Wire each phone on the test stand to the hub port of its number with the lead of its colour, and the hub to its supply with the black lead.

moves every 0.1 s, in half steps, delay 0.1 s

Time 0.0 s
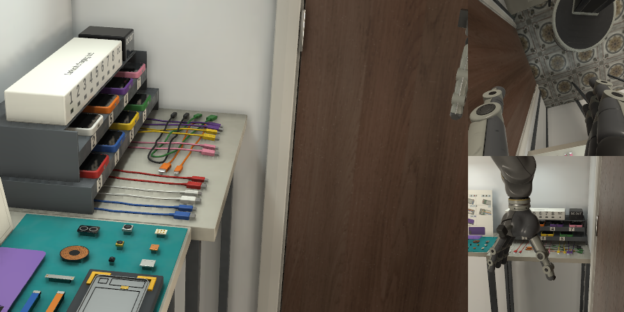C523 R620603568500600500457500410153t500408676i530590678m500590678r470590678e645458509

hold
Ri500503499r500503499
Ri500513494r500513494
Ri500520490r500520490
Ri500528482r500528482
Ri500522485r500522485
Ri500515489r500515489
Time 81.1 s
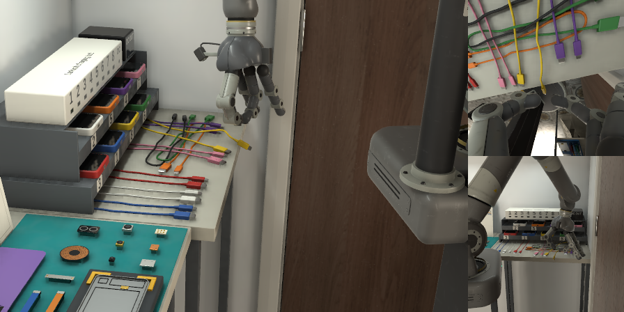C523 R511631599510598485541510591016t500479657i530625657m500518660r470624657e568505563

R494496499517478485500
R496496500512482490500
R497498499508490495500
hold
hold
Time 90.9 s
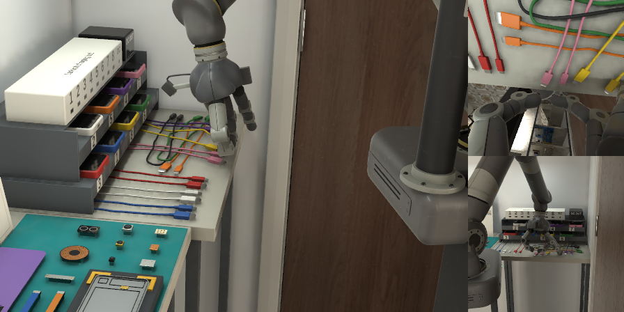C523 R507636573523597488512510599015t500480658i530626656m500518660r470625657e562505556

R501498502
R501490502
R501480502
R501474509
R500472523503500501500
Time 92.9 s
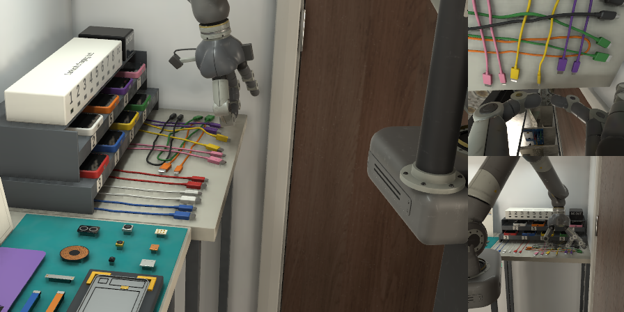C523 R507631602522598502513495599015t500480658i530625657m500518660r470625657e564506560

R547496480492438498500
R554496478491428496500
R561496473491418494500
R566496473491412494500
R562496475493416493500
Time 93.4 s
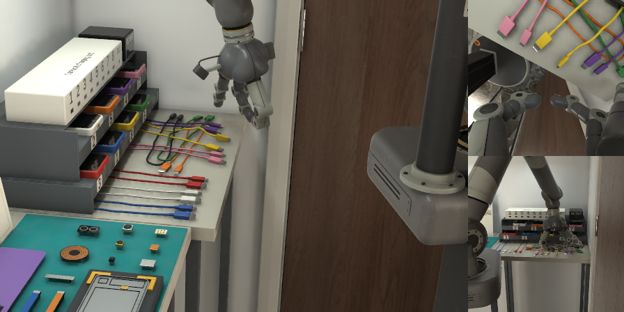C523 R522630597521597509448503585015t500480658i530625657m500518660r470625657e576498555

R554498478495426492500
R540512482497446492500
R526524489499466494500
R511526495498484497500
R503522498499496498500
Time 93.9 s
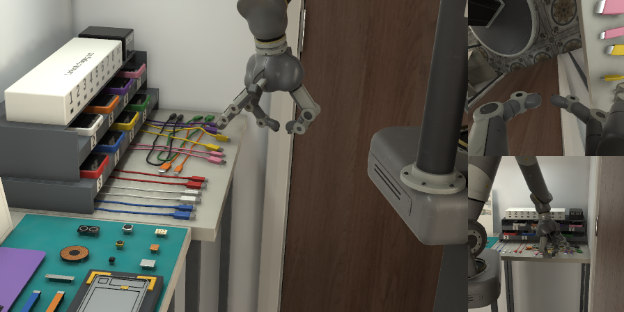C523 R533633592520597517412510546015t500480658i530625657m500518660r470625657e581495552

R502514499
hold
R500502504i500498502
R501502509
R502500511i500497502
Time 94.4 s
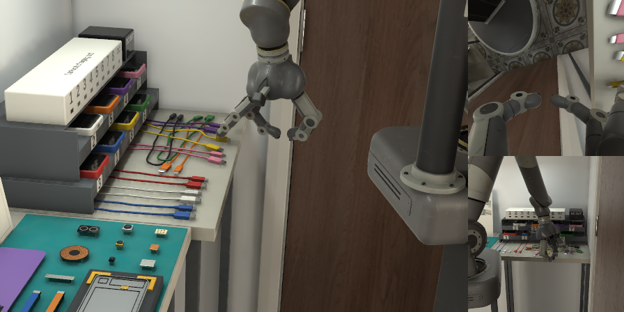C523 R533636593519597517411509545015t500480658i530626655m500518660r470625657e580495553

R502502511i500498502
R500504512i500497502
R502506511i500497503
R501506509i500496504
R501508506i500496504
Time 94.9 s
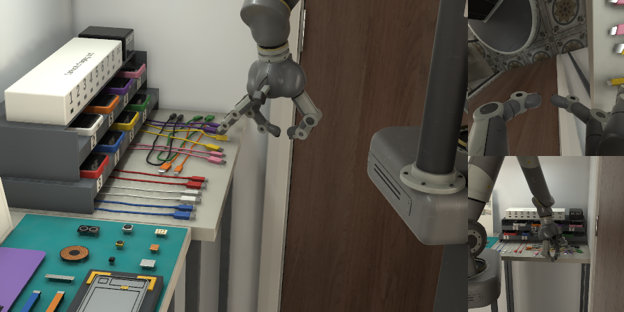C523 R534636595518597517411509545015t500480658i530627655m500518660r470625657e580495554

Ri500495504
Ri500495505
hold
Ri500494505
Ri500495505
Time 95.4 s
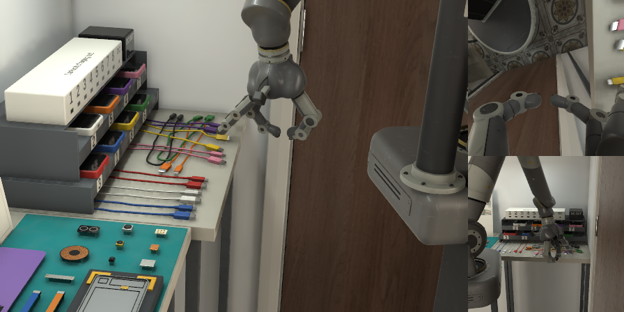C523 R534636596518597517411508546015t500480658i530627655m500518660r470625657e580496555

hold
Ri500494505
Ri500494505
hold
R502500499i500494505
R502498499i500493505
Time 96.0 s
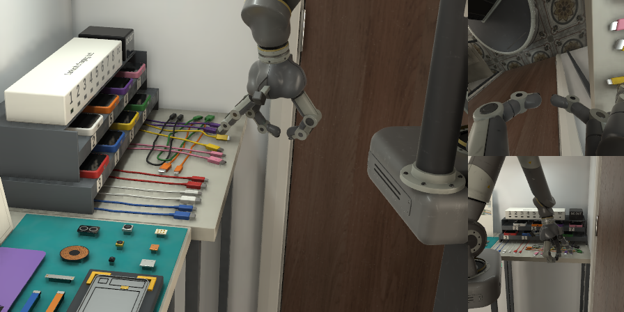C523 R534636596518597517411508546015t500480658i530626656m500518660r470625657e580496554

R502496499i500494505
R500494500i500494505
R500494500i500495504
R500492500i500503498
R500492500i500503498
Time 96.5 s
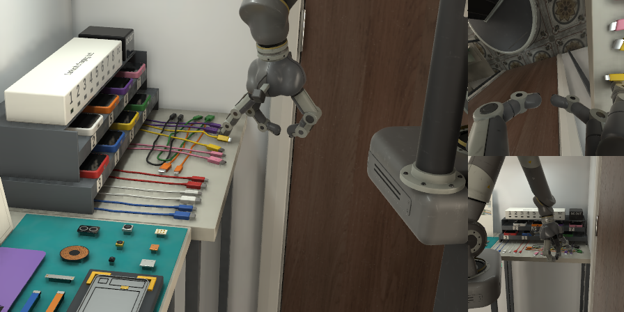C523 R534635596520597517411510545015t500480658i530618662m500518660r470625657e580495554

R500490500i500506495
R498480501500504500500
R492472503501512502500
R475480506502532503500
R460494511503556505500
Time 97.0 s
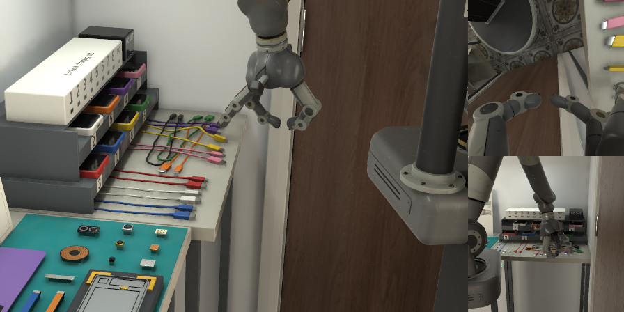C523 R532630596520597516415509552015t500480658i530624657m500518660r470625657e581495553

R445502513504576507500
R439504515505584508500
R439504515507584507500
R443504515509582506500
R449504513509570504500
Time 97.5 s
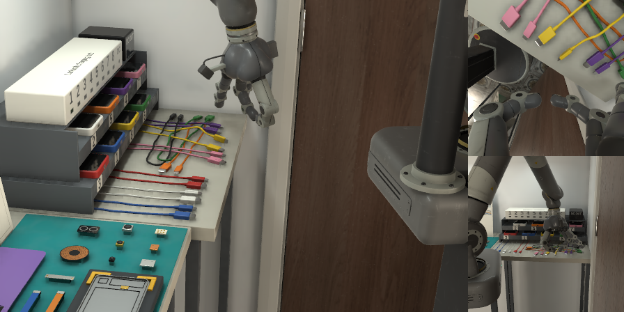C523 R517630600522597505473501596015t500480658i530624657m500518660r470625657e569503559

R459502509508558502500
R468502506507546503500
R477502505504532502500
R488500503501516502500
hold
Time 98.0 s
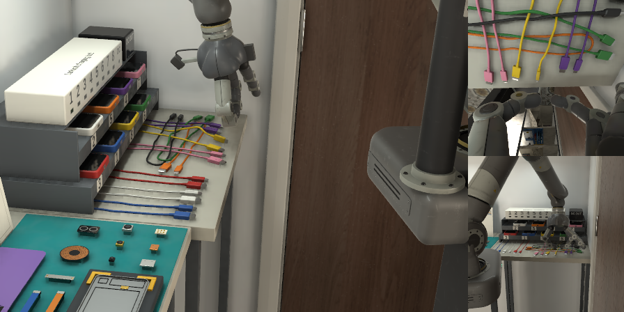C523 R507631602522598501519495598015t500480658i530624657m500518660r470625657e562507560

hold
hold
hold
R499500479
R497498454496498500500
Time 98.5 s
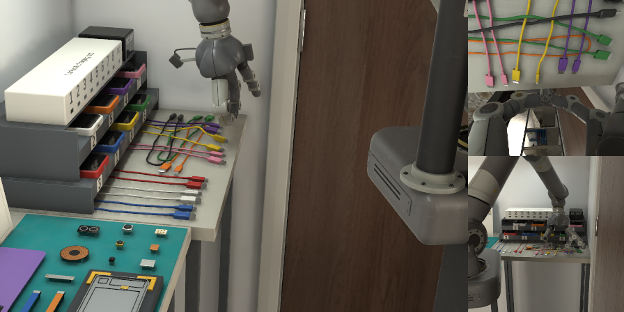C523 R507631601521598501519495598015t500480658i530624657m500518660r470625657e563506560

R496496437493496500500
R494496430490496499500
R494498419487496499500
R495498413487494499500e505490490
R496496418488496500500
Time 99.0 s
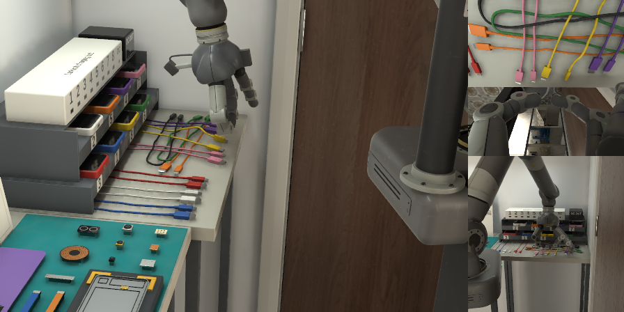C523 R506630582522597493515503599015t500480658i530624657m500518660r470625657e564504555

R496498429490496499500
R496512448492496498500
R496524467
R500528486
R502522496498500501500
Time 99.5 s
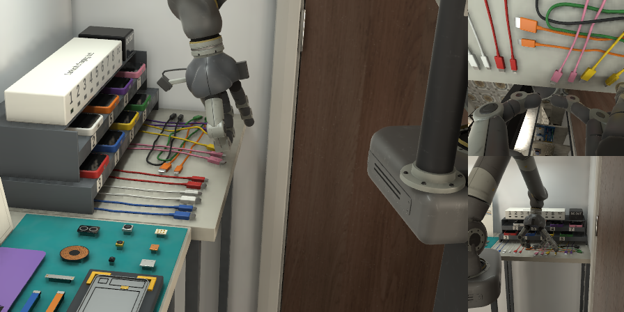C523 R505634567523597488512509599015t500480658i530624657m500518660r470625657e562504554

R500512500i500499501
hold
R499502498
R499502494
R499502491
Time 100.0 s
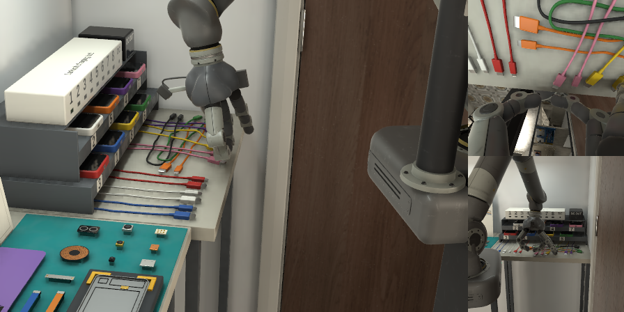C523 R505636566523597488512509599015t500480658i530626656m500518660r470625657e561504554

R497502488
R497504488i500497503
R498506489
R499506491i500496504
R500506493i500495505
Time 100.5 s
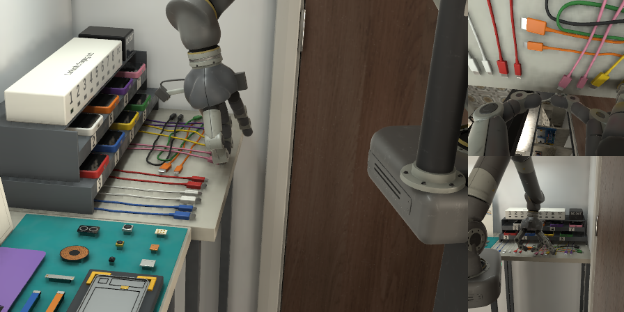C523 R504636564523597489512509599015t500480658i530627655m500518660r470625657e561504553

Ri500495505
Ri500496504
R500500500i500498502
R501494502i500498502
R501490502i500498502
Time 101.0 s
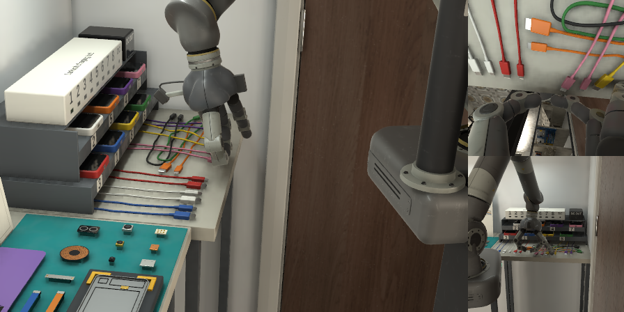C523 R504636563523597488512509599015t500480658i530623659m500518660r470625657e561504553

R500488500i500499500
R500486500i500502498
R500486500
hold
R500496500
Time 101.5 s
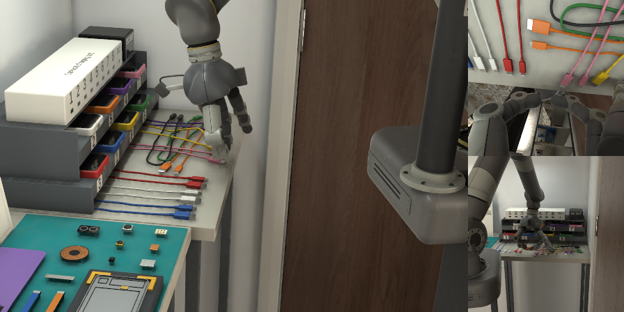C523 R504633563523597487512510599015t500480658i530624658m500518660r470625657e562503552

hold
hold
R479500492497502499500
R461502487
R469516491
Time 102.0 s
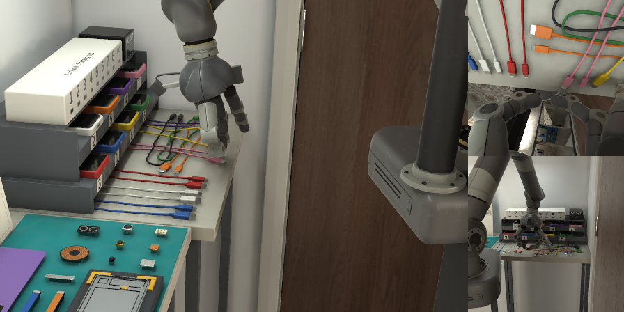C523 R500633561523596486513511599015t500480658i530624657m500518660r470625657e560505553

R489524497498500501500
R500516500
R503506501
R512500497
R521500496
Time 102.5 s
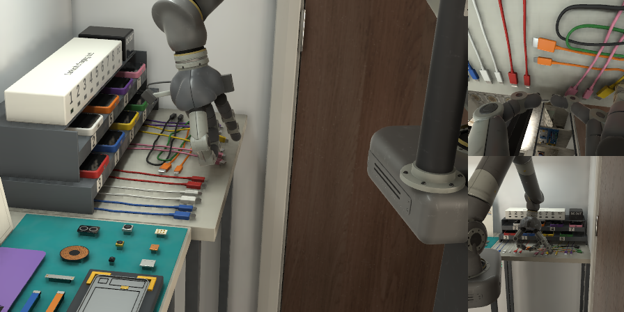C523 R499636561523596485513512598015t500480658i530624657m500518660r470625657e558507554

R525498494
R520496494
R510484501
R503470512502500499500
R502474534504502500500
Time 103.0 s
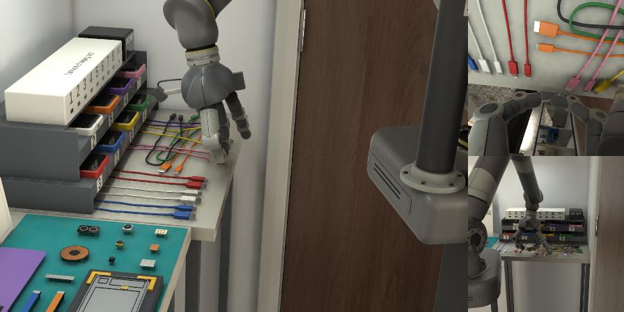C523 R503633561523596486513511599015t500480658i530624657m500518660r470625657e562503552

R505488556507506500500
R507496576510508501500
R510498584512510500500
R510498584512510500500
R511500581512508500500
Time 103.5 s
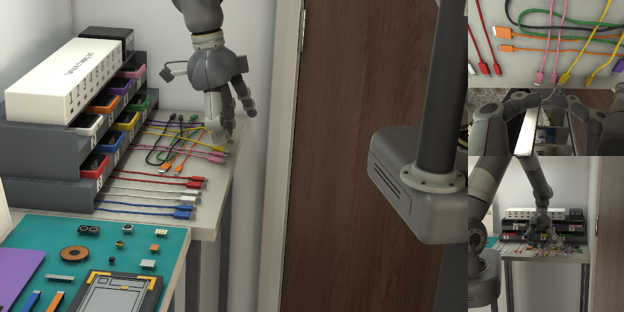C523 R505631581521597493520503598015t500480658i530624657m500518660r470625657e563504556

R510500572512506500500
R507500560509506499500
R505500546507506500500
R504500533507504500500
R503500517
